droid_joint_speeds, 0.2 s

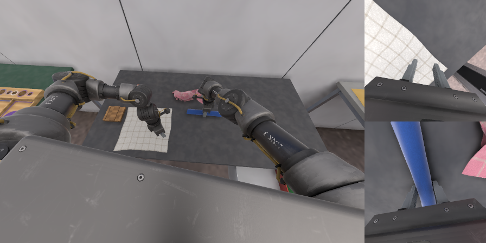R joints 71 -20 -148 19 -48 37 56, 618 -39 814, 0 0 -100, 99 11 0, 39. L joints 66 38 -96 118 -69 -25 112, 386 192 872, 2 -17 -99, -78 -61 9, 40. Torso joints 844. Base. Head 12 60. Camera 116 14 1523, 49 10 -87, 21 -98 0

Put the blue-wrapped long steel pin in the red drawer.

[0.01, 0.00, 0.03, 0.01, -0.02, -0.02, -0.02, 0.95, 0.00, 0.00, 0.00, 0.00, 0.00, 0.00, 0.00, 0.63, 0.000, 0.000, 0.000, 0.00, 0.00, 0.00]
